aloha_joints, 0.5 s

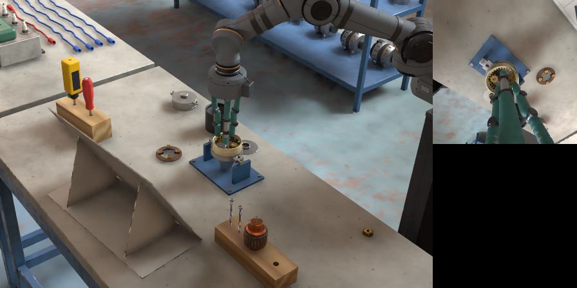R joints 17 18 61 60 -19 69 -139, 608 -327 933, 0 0 -100, 100 -9 0, 30. Torso joints 836. Base. Camera 1571 839 1953, -51 -64 -57, -79 61 2
[0.305, 0.308, 1.072, 1.043, -0.330, 1.205, -2.425, 0.24, 0.836, 0.000, 0.000, 0.000]

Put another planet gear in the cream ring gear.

[0.286, 0.326, 1.102, 1.049, -0.322, 1.158, -2.336, 0.19, 0.836, 0.000, 0.000, 0.000]
